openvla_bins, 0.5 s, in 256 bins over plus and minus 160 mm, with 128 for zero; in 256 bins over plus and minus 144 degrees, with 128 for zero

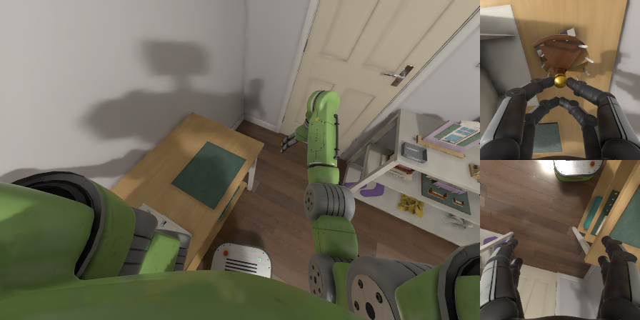R 265 -45 733, 0 53 85, -99 -14 9, 126, tips 18 -74 147, 18 74 147, -18 74 147, -18 -74 147. L -633 276 587, 4 48 88, -80 -51 32, 15, tips 18 16 146, 18 -15 146, -18 -6 145, -18 4 146. Base. Camera 873, 0 -53 -85

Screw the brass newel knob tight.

128 128 128 128 128 128 255 128 128 128 128 128 128 128 128 128 128 128 128 132 140 121 128 157 174 0 128 128 128 128 128 128 128 128 128 128 128 128 128 128 128
